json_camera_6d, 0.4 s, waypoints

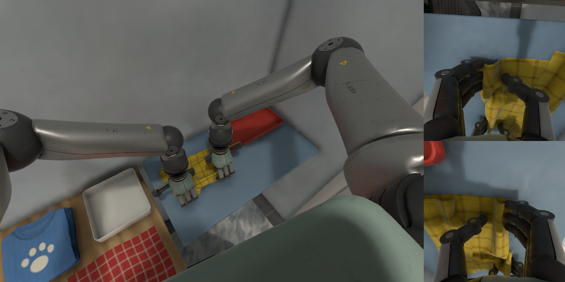R 30 119 778, 2 63 78, 52 66 -54, 27, tips 0 -20 142, 23 24 145, 0 24 145, -23 25 145. L -104 195 719, 1 62 78, -53 -66 53, 27, tips 0 20 142, 23 -24 145, 0 -24 145, -23 -24 145. Base. Head -23 52. Camera 705, 0 -61 -79
{"right": {"position": [0.030, 0.119, 0.778], "rotation": [0.856, -0.410, 0.315, 0.517, 0.660, -0.545], "gripper": 0.027, "thumb": [0.000, -0.020, 0.142], "index": [0.023, 0.024, 0.145], "middle": [0.000, 0.024, 0.145], "ring": [-0.023, 0.025, 0.145]}, "left": {"position": [-0.104, 0.195, 0.719], "rotation": [-0.848, 0.418, -0.325, -0.530, -0.661, 0.532], "gripper": 0.027, "thumb": [0.000, 0.020, 0.142], "index": [0.023, -0.024, 0.145], "middle": [0.000, -0.024, 0.145], "ring": [-0.023, -0.024, 0.145]}, "base": [0.000, 0.000, 0.000], "head": [-0.400, 0.911]}

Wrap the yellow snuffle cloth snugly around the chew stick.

{"right": {"position": [0.027, 0.116, 0.783], "rotation": [0.856, -0.410, 0.315, 0.517, 0.661, -0.544], "gripper": 0.012, "thumb": [0.000, -0.013, 0.141], "index": [0.023, 0.017, 0.145], "middle": [0.000, 0.018, 0.145], "ring": [-0.023, 0.018, 0.145]}, "left": {"position": [-0.109, 0.192, 0.724], "rotation": [-0.848, 0.418, -0.326, -0.530, -0.661, 0.531], "gripper": 0.012, "thumb": [0.000, 0.012, 0.141], "index": [0.023, -0.016, 0.145], "middle": [0.000, -0.017, 0.145], "ring": [-0.023, -0.016, 0.145]}, "base": [0.000, 0.000, 0.000], "head": [-0.400, 0.911]}
